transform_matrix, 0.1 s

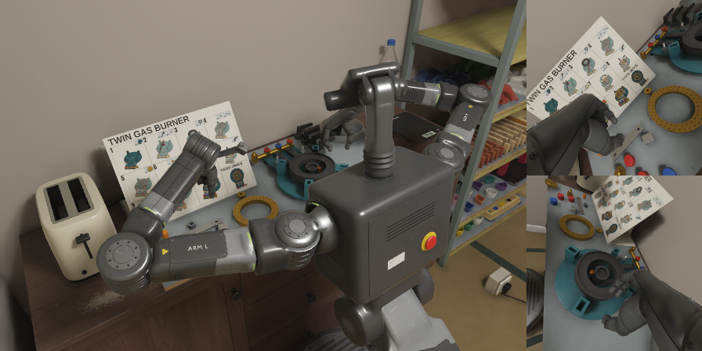R 426 -223 136, -14 -3 -99, 66 74 -11, 41, tips 15 19 124, 24 74 125, 6 74 125, -10 40 66, -21 39 59. L 420 250 169, 0 0 -100, -97 26 0, 10, tips 15 -29 124, 15 -65 125, 7 -43 74, -10 -40 66, -21 -39 59. Base. Camera -426 557 847, 71 -40 -59, -53 -85 -5
right matrix: -0.738 0.659 -0.142 0.426 0.668 0.743 -0.026 -0.223 0.089 -0.114 -0.989 0.136; gripper: 0.041; thumb: 0.015 0.019 0.124; index: 0.024 0.074 0.125; middle: 0.006 0.074 0.125; ring: -0.010 0.040 0.066; little: -0.021 0.039 0.059
left matrix: -0.258 -0.966 0.003 0.420 -0.966 0.258 -0.002 0.250 0.001 -0.004 -1.000 0.169; gripper: 0.010; thumb: 0.015 -0.029 0.124; index: 0.015 -0.065 0.125; middle: 0.007 -0.043 0.074; ring: -0.010 -0.040 0.066; little: -0.021 -0.039 0.059
base: 0.000 0.000 0.000

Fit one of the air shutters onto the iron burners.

right matrix: -0.903 0.419 -0.097 0.390 0.423 0.906 -0.022 -0.266 0.079 -0.061 -0.995 0.136; gripper: 0.040; ring: -0.010 0.041 0.065; little: -0.021 0.039 0.060
left matrix: -0.258 -0.966 0.004 0.420 -0.966 0.258 -0.002 0.250 0.001 -0.004 -1.000 0.169; index: 0.015 -0.066 0.125; ring: -0.010 -0.041 0.065
